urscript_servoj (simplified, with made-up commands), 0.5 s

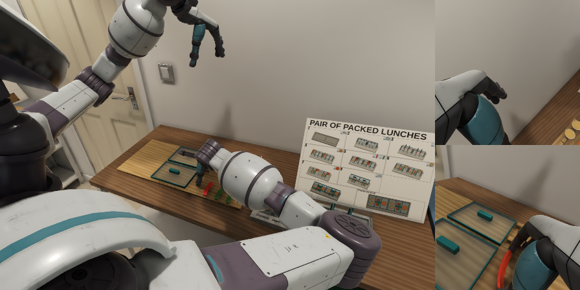R joints 83 23 -86 109 38 -60 72, 597 202 36, -13 28 -95, 90 43 0, 50, tips 21 11 153, 21 108 154, 9 55 89. L joints 101 45 -42 106 62 -108 43, 720 240 488, 0 0 -100, -100 0 0, 119, tips 22 14 152, 30 -130 154, 6 -130 154. Torso joints 500. Base. Camera 88 -388 716, 59 57 -57, 66 -75 -6
right: servoj([1.4564, 0.3995, -1.5032, 1.8999, 0.6590, -1.0492, 1.2598])
right: rq_move(148)
right: set_thumb([0.021, 0.011, 0.153])
right: set_index([0.021, 0.108, 0.154])
right: set_middle([0.009, 0.055, 0.089])
left: servoj([1.7637, 0.7767, -0.7398, 1.8463, 1.0779, -1.8793, 0.7540])
left: rq_move(0)
left: set_thumb([0.022, 0.014, 0.152])
left: set_index([0.030, -0.130, 0.154])
left: set_middle([0.006, -0.130, 0.154])
set_torso([0.500])
set_base([0.000, 0.000, 0.0000])

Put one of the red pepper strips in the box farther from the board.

right: servoj([1.1933, 0.5384, -1.3376, 1.9008, 0.6224, -0.6187, 1.4231])
right: rq_move(155)
right: set_thumb([0.021, 0.012, 0.153])
right: set_index([0.021, 0.106, 0.155])
left: servoj([1.7645, 0.7764, -0.7402, 1.8460, 1.0782, -1.8806, 0.7539])
set_base([0.000, 0.000, 0.0002])
